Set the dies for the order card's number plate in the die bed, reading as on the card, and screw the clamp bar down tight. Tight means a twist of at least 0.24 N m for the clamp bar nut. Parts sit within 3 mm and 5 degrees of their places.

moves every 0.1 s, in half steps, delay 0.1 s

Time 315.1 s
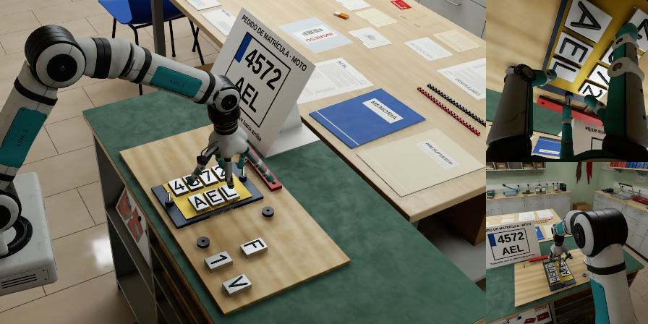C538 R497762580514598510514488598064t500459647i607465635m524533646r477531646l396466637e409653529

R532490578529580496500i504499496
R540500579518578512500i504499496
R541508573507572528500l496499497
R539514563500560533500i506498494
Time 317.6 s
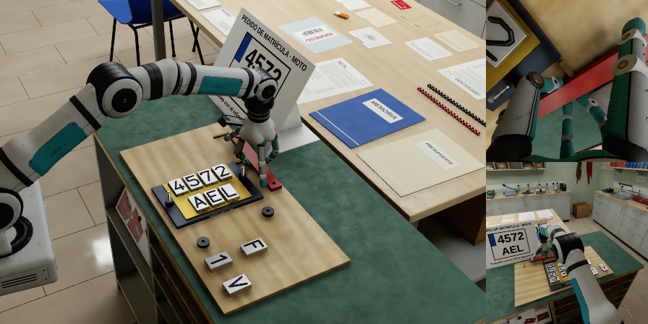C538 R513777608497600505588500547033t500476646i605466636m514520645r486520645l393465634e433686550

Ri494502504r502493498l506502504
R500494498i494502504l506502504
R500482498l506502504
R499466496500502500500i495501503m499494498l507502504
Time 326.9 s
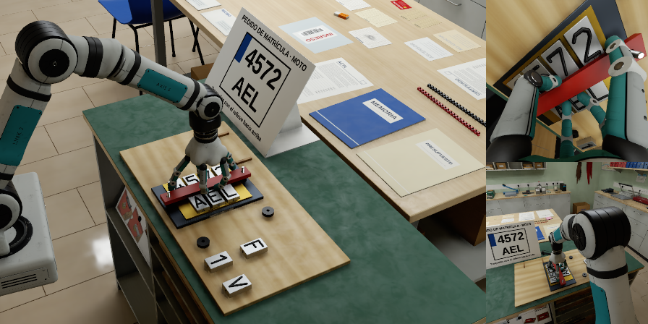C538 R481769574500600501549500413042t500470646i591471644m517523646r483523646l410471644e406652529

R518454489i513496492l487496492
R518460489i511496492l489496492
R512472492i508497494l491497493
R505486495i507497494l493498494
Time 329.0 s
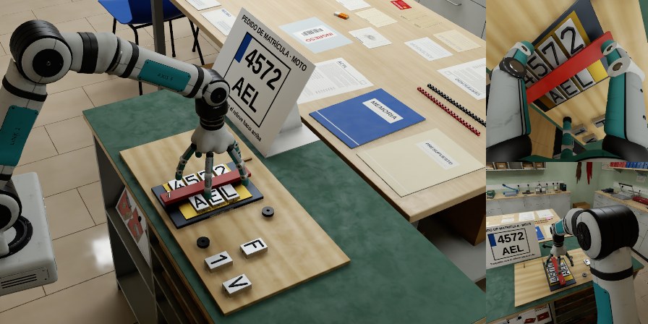C538 R485759572501600501550500414153t500416647i582473647m550568647r450569647l418473647e405650527

R509490494504484493500t500508500i490503500m494492500r506492500l509503500
R512490490504478489500t500506500i490503500m494491500r506492500l510503500
R514492489502472488500t500504500i490503500m494491500r506492500l510503500
R517494487503466486500t500505500i490503500m494491500r506492500l511504500
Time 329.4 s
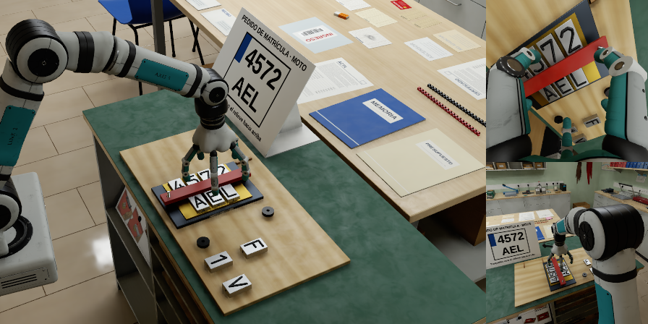C538 R488757571507600504563499422130t500427647i569477647m542558647r457559647l430477647e403649525

R521494488503460484500t500506500i489504500m493491500r506491500l511504500
R521494486501458482500t500507500i489504500m493491500r506491500l511504500
R523496484500458482500t500507500i489504500m493491500r506491500l511503500
R525498485497458483500t500508500i489503500m493491500r506491500l511503500
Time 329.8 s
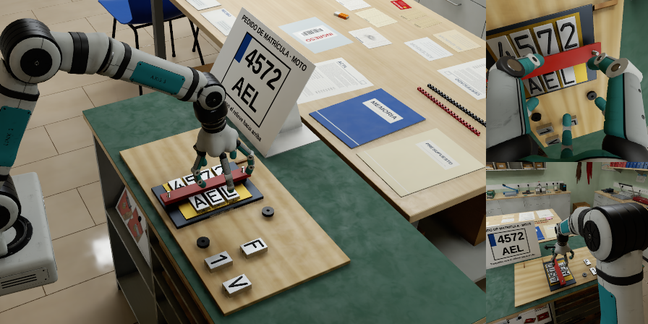C538 R493756569517598509583490444107t500434647i556482647m534547647r464549647l443482647e401648523

R525498487495456485500t500508500i489503500m493490500r507491500l511503500
R523498486492456486500t500509500i489504500m493490500r507491500l511504500
R523500484491458486500t500509500i489504500m493490500r507491500l511504500
R525500485490458488500t500510500i489504500m493490500r507490500l512504500
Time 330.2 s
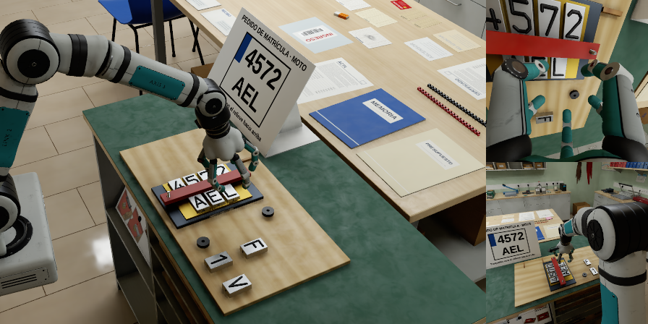C538 R499757566525596511595479476082t500445647i544486647m526536647r472539647l456486647e402648522

R525502487489458492500t500510500i490503500m497495500r507490500l510503500
R525502487487458495500t500511500i495502500m497495500r504495500l505502500
R525504485486458497500t500511500i496501500r503496500l504501500
R525504485486458499500
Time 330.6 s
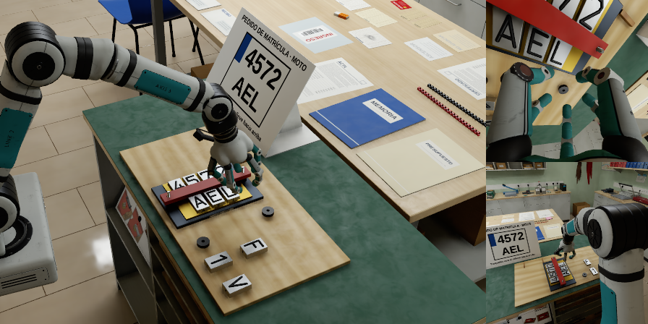C538 R505757564526596511596473510060t500458647i534489647m521528647r479529647l466489647e406650522

R525506487485456501500t500503499i493502498m496495498r504494498l507502498
R525506487485456505500t500502500i499500500m499500500r501499500l501500500
R527508487484458507500m499500500r500500499
R527510487486458509500t500506499i495502498m497496498r503495498l505502498
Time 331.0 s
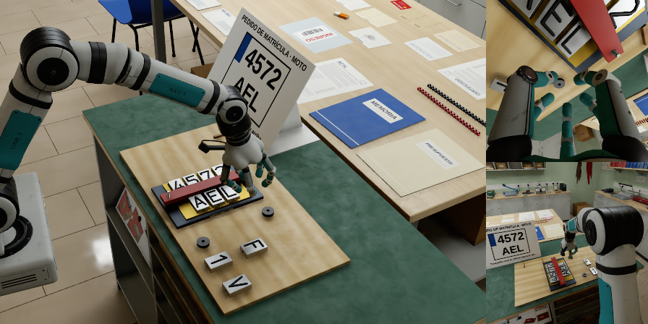C538 R511759561520598508587478544051t500463647i530490646m518526646r481526647l470490646e413654524

R525512487487456512500t500503500i501500500m501501500r499501500l499500500
R525514487489458514500
R523516486491462515500l496499501
R520520490493466513500
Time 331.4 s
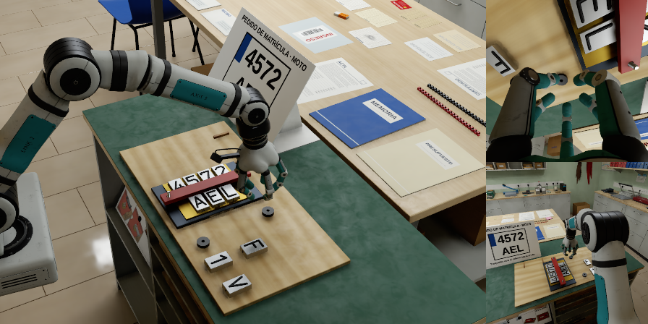C538 R517762558509600504570491571049t500467647i530490646m519526646r481526646l470490646e423662526

R518522491494470511500
R512522492496478507500
R505520495497488506500
R503516496500494502500
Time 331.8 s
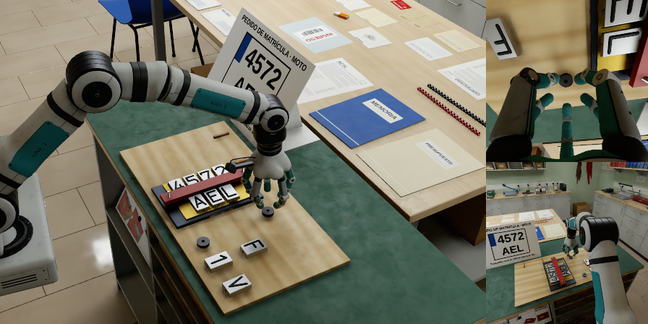C538 R520768557501600501554499584050t500467647i531490646m519527646r480527646l468490646e430668527

R500510498500498500500
R498506498
R498502498
hold
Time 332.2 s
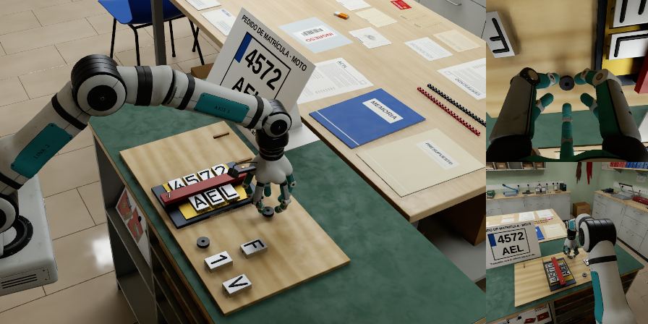C538 R521770557500600500553500585050t500467647i531490646m519527646r480527646l468490646e431669527

hold
hold
R498512498t500504500i497501500m499498500r502498500l503501500
R496528497t500507500i494502500m496495500r504495500l506502500
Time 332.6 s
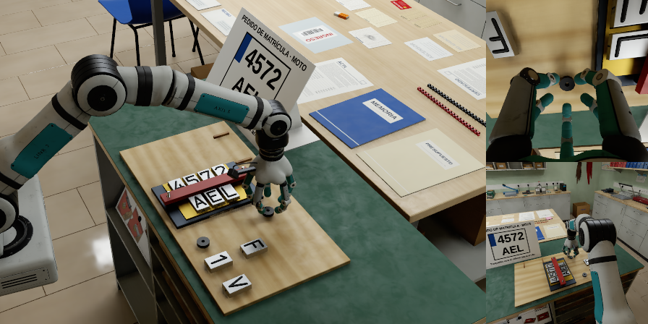C538 R520771557500600500553500585049t500468647i531490646m519527646r481527647l469490646e431669527

R496534497t500510500i491503500m494492500r506492500l509503500
R498528498t500511500i490503500m493491500r507491500l511503500
R498516498t500505500i495501500m497496500r503496500l505501500
R498504498t500504500i495502500m497496500r503496500l505502500
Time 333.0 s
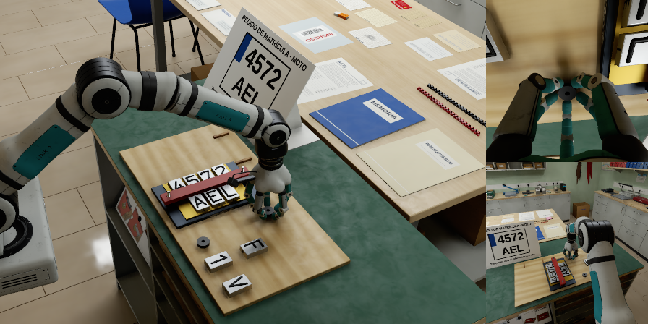C538 R520778557500600500553500585029t500478647i521493647m513519647r486519647l479493647e433671528

Rt500503498i496501498m498496498r503496498l503501498
Rt500509496i490503495m494491495r507490494l510503495
Rt500513493i484505491m490485490r511485490l515505491
Rt500513493i484506491m490485490r511485490l515505491
R498498498i485506491m490486491l514505492
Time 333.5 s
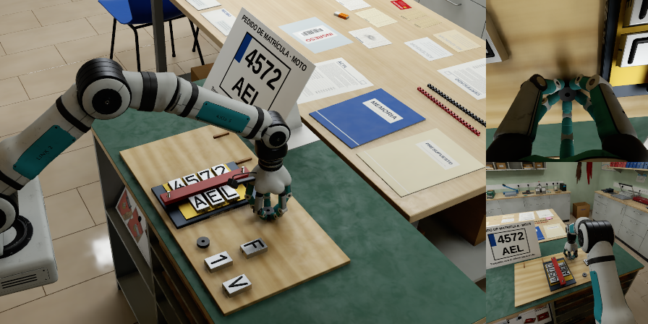C538 R520778556500600500553500585026t500480646i519493646m512517646r488518646l481494645e433671528

R498496498
R498484498
R498468498500498500500r510484490
R498454502500494500500
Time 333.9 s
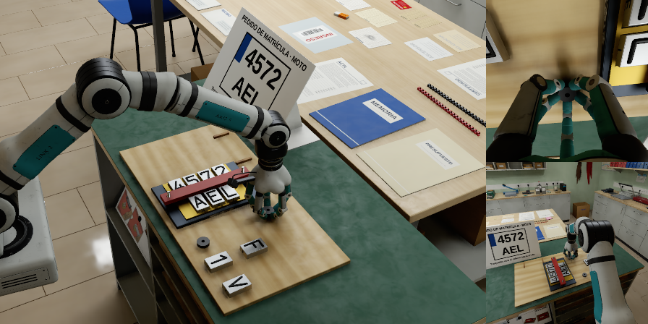C538 R520776556500600500553500585026t500480646i519493646m512517646r488518646l481494645e432670527

R495446507500484500500
R488444520500458500500
R480446531500434500500
R476456538500420500500
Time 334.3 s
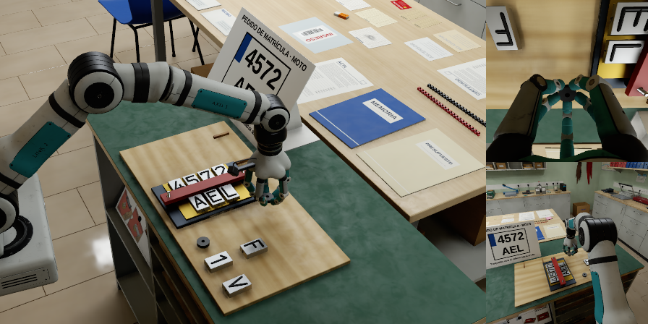C538 R518764560500600500532500595026t500480646i519493646m512517646r488518646l481494645e427666528

R476468540500414500500
R475476542500412500500
R476482540500412502500i486507492r509484490l514504493
R476486540502412502500
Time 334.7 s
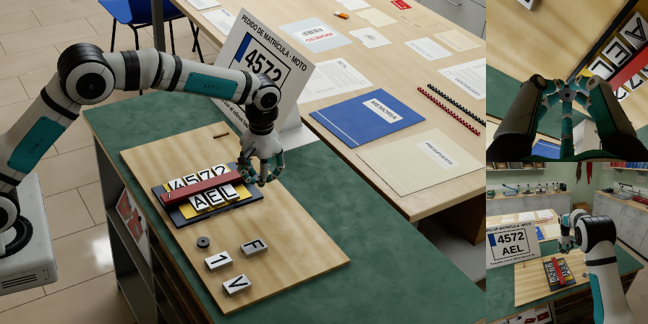C538 R513758569500600500467500594026t500480646i519493646m512517646r488518646l481494645e423664531

R476488540502412500500
R473490542500412500500
R474494540500412500500
R476498540502412500500
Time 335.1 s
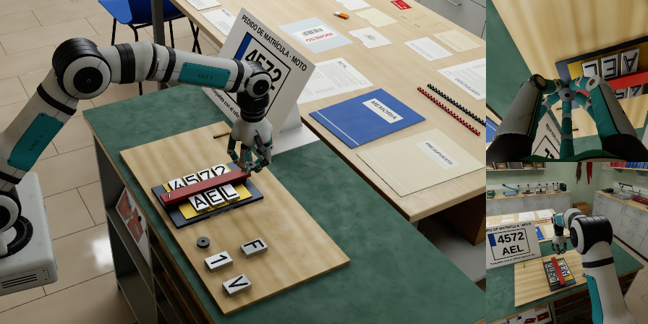C538 R508756579500600499415500552026t500480646i519494646m511518646r487517646l481493645e421663535

R476500538502414500500
R479504535500420500500
R482508531500432500500i486505492m492485491
R486510522502452500500
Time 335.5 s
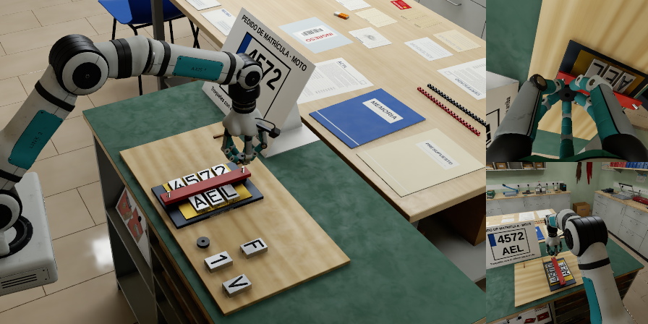C538 R503756586500600499400500498026t500480646i519494646m511518646r487517646l481493645e420663537

R490510510502470500500
R495506503500486500500
R498504500r510484490l513506493
hold
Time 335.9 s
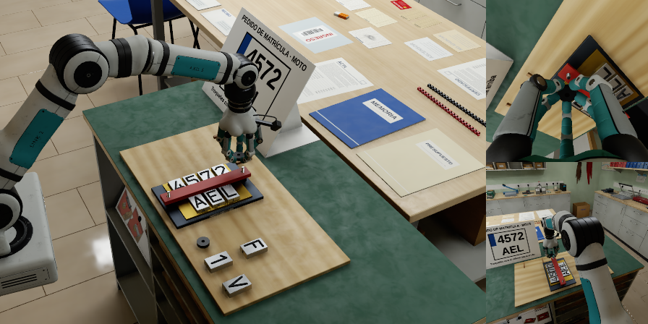C538 R501759590500600499404499472026t500480646i519493646m512517646r487517646l481493646e419664539

hold
hold
hold
hold
R501506494499496494500
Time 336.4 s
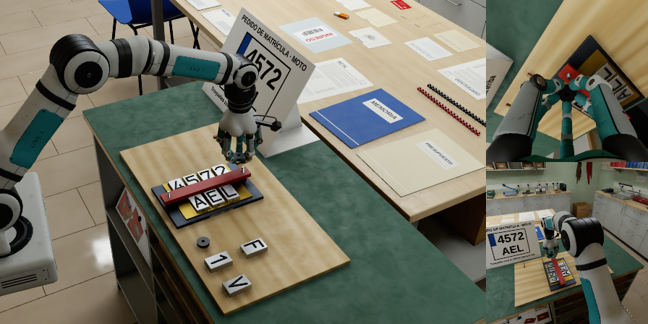C538 R501759590500600499404499472026t500480646i519493646m512517646r487517646l481494646e419664539

R504512491496492487500
R506514491493494484500
R505514493493498484500
R503512494494500487500
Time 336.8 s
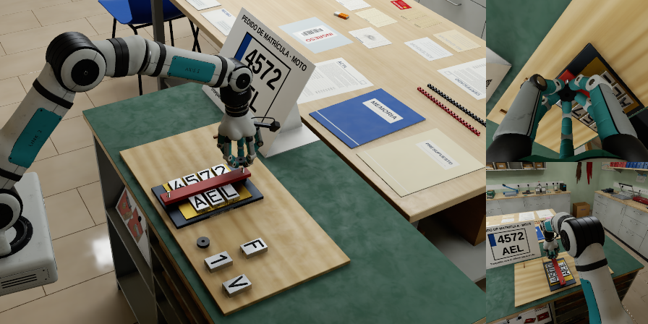C538 R503763589510599495405508468026t500480646i519493646m512517646r487517646l481494646e417662539

R498506498496500491500
R496506497t500513493i487507492l513504492
R498504498
R503502496
